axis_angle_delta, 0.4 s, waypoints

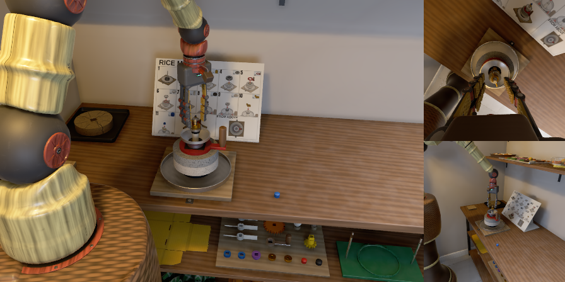R 590 -295 226, 0 0 -100, 46 -89 0, 48. Base. Camera -502 -225 840, 84 -9 -54, -11 -99 1

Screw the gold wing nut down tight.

position: 0.2 -0.1 -1.6; rotation: -0.04 0.23 0.97 0.4
base: 0.1 0.0 0.0
